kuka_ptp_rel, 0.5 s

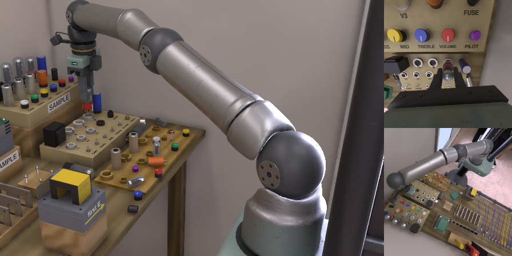R joints 29 68 0 27 0 85 -34, 676 -356 121, 0 0 -100, 9 -100 0, 26. Torso joints 484. Camera -54 745 660, 31 -84 -44, -93 -36 3

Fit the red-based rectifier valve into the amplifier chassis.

PTP_REL {A1 0.01, A2 0.70, A3 0.00, A4 0.88, A5 0.00, A6 -1.57, A7 -0.01}
GRIP(0.2)
